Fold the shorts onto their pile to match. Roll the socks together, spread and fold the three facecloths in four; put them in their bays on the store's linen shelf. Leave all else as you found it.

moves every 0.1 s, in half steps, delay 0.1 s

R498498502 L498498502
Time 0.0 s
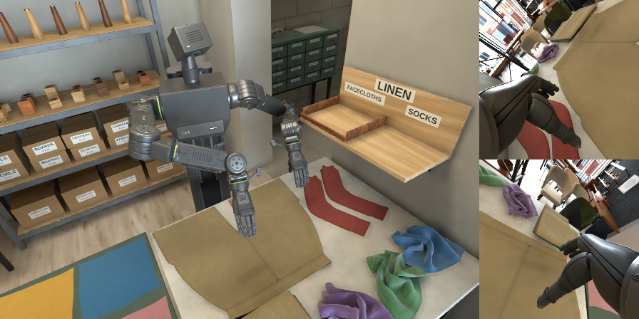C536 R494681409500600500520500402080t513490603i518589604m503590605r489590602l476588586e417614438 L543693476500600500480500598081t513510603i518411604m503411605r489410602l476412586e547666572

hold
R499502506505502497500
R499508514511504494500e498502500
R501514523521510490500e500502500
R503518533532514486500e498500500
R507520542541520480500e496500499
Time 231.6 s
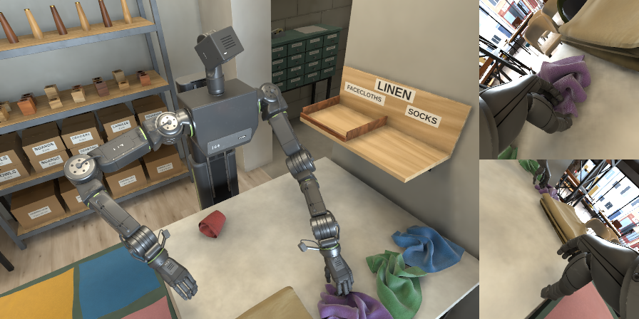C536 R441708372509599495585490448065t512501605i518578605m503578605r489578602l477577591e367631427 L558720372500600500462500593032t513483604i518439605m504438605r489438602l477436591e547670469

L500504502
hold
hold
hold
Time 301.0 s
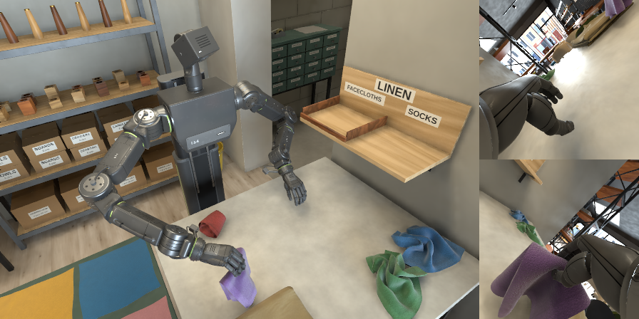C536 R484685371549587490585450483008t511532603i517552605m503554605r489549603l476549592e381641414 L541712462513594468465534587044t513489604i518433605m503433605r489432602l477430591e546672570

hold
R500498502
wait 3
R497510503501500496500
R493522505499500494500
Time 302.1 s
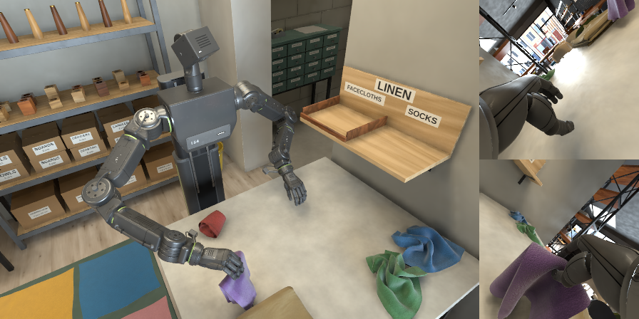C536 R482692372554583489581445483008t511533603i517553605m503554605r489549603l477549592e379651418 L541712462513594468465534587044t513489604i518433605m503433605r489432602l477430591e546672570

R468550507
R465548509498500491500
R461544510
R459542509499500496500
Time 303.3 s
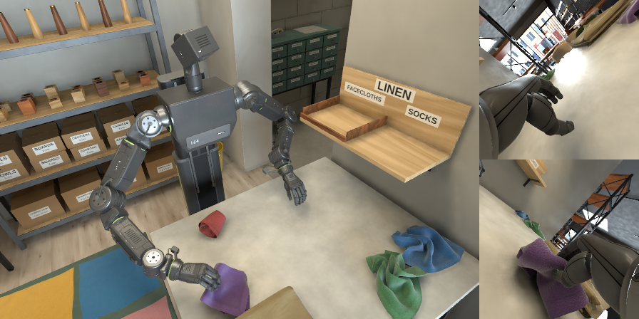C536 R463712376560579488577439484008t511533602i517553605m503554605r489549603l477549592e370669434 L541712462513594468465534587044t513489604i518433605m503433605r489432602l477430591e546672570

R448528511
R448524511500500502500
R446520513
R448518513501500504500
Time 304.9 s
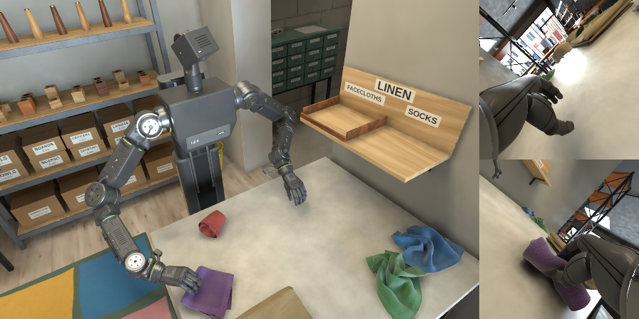C536 R447718379558581489579441483010t511531603i517553605m503554605r489551603l476551592e363670441 L541712462513594468465534587044t513489604i518433605m503433605r489432602l477430591e546672570

Rt501488501i500508500m501506500r500509500l500508500
R498498502t500489500i500509500m500508500r500511500l500509500
R498498502498500500500t500492500i500508500
hold
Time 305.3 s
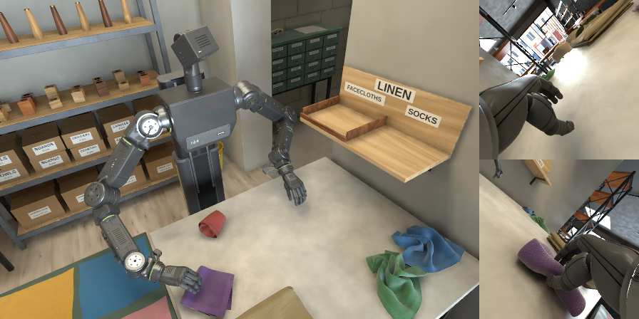C536 R447718379557581488579442484035t513515605i517564605m504563605r490563602l476565592e363670441 L541712462513594468465534587044t513489604i518433605m503433605r489432602l477430591e546672570

hold
hold
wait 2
R487496505502500502500t500499500i500501500m500501500r500501500l501502500
R472494508501500504500i500502500m500502500r500502500
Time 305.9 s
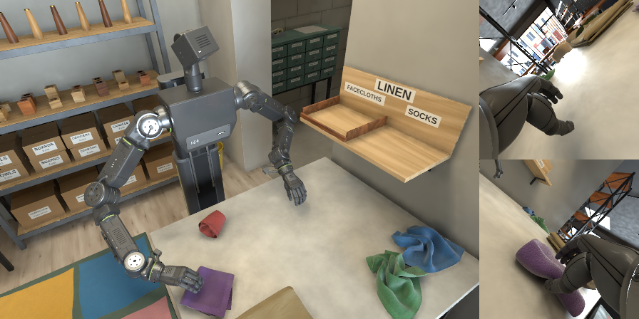C536 R446718379557581488579441484041t513512605i517566605m503565605r490566602l477568592e363670441 L541712462513594468465534587044t513489604i518433605m503433605r489432602l477430591e546672570

R459486509503500507500t500498500i500502500m500503500r500503500l500503500
R455478511502500509500
R461468510504502517500t500498500i500502500m500502500r500502500l500502500
R472460508505502524500t500498500i500502500m500502500r500502500
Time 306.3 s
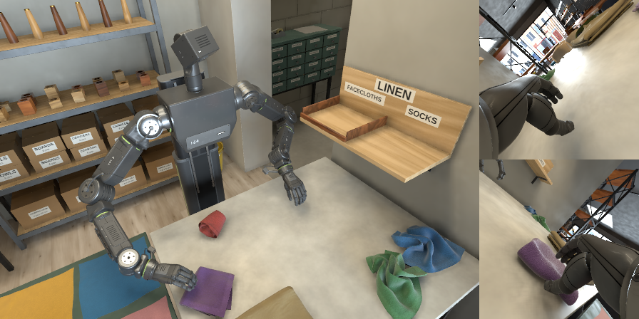C536 R440716380554583489582445483044t513511605i517568605m503568605r490569602l477571592e359666442 L541712462513594468465534587044t513489604i518433605m503433605r489432602l477430591e546672570

R484448507508504530500t500498500i500502500m500502500l500501500
R491440504508504530500t500498500l500501500
R493442503507504526500i500501500r500501500
R495450503504504519500
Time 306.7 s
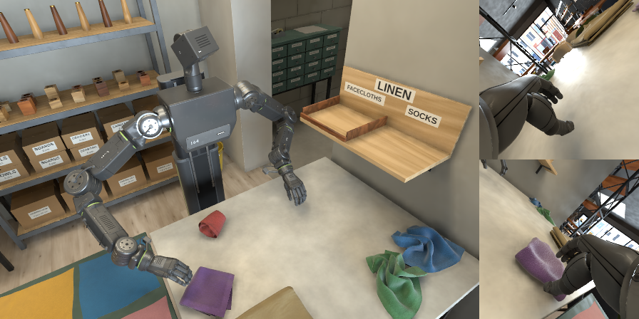C536 R437708381538592491590461479049t513508605i517570605m503570605r490571602l477573592e352650437 L541712462513594468465534587044t513489604i518433605m503433605r489432602l477430591e546672570

R498466502503502513500
R498482502
hold
hold
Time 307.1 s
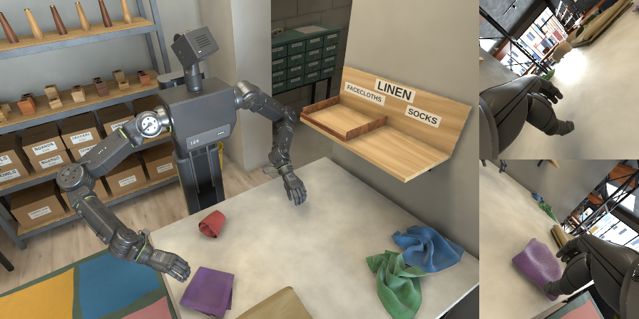C536 R436704381533594492591466478049t513508605i517570605m503570605r490571602l477573592e351646436 L541712462513594468465534587044t513489604i518433605m503433605r489432602l477430591e546672570

hold
L486494489500506500500m500499500r500499500
L471488473498512500500t500501500i500499500l500499500
L453482455496522499500m500499500
L439480442494528499500t500502500i500498500m500499500r501499500
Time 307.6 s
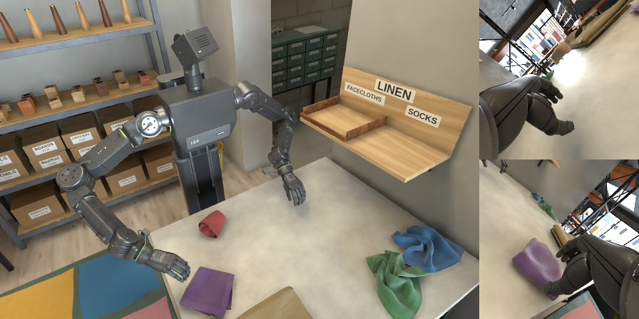C536 R436704381533594492591466478049t513508605i517570605m503570605r490571602l477573592e351646436 L539712460512594467468535588045t513489604i518432605m503432605r489432602l477430591e547674567

L431480434492534500500t500501500m500499500
L427480431492534500500t500501500m500499500r500498500l500499500
L427486431492534500500m500499500
L425490430492532500500
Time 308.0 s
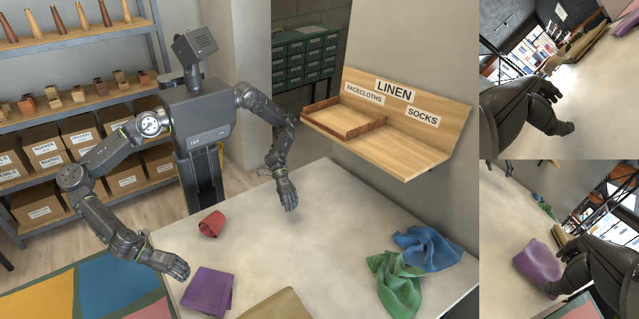C536 R436704381533594492591466478049t513508605i517570605m503570605r490571602l477573592e351646436 L528709449507592462484538591047t513490604i518431605m503431605r490430602l477429591e547679557

L426494428492528500500
L426498428494524501500t500501500m500499500
L426500426494522501500
L426502426494520501500
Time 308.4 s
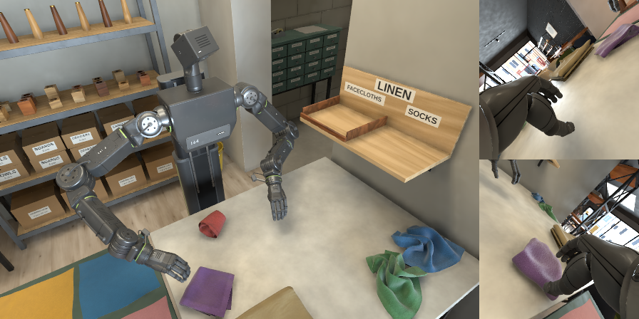C536 R436704381533594492591466478049t513508605i517570605m503570605r490571602l477573592e351646436 L517708439501591459496541591048t513491604i518431605m503430605r489430602l477428591e545683548

L426504426492520500500e475522419
L428506429491520502500i500499500l500499500
L428508429491520502500
L428512429493518503500
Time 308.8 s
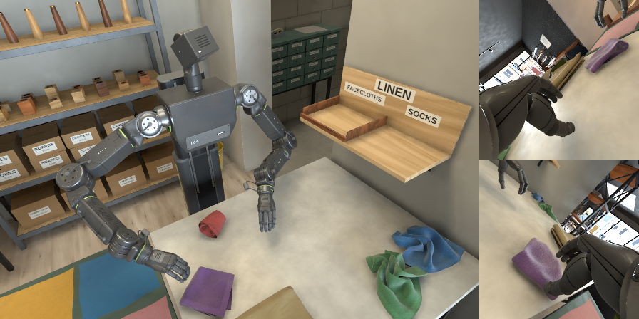C536 R436704381533594492591466478049t513508605i517570605m503570605r490571602l477573592e351646436 L504709425496589455508545589049t513491604i518430605m503430605r489430602l477428591e540688532

L428514427494518501500
L430518429494518501500t500501500r500499500
L440516440494516501500
L455514453496512501500
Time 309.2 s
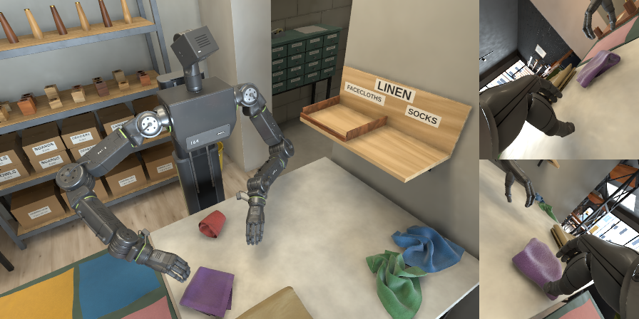C536 R436704381533594492591466478049t513508605i517570605m503570605r490571602l477573592e351646436 L492711413491588453517548586049t512492604i518430605m503430605r489429602l477427591e534690519

L473508474
hold
hold
hold
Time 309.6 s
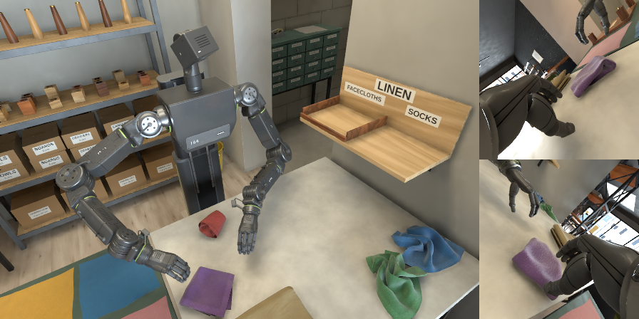C536 R436704381533594492591466478049t513508605i517570605m503570605r490571602l477573592e351646436 L487713408489587452520549585050t512492604i518430605m503430605r489429602l477427591e532690516

hold
hold
hold
L504500501
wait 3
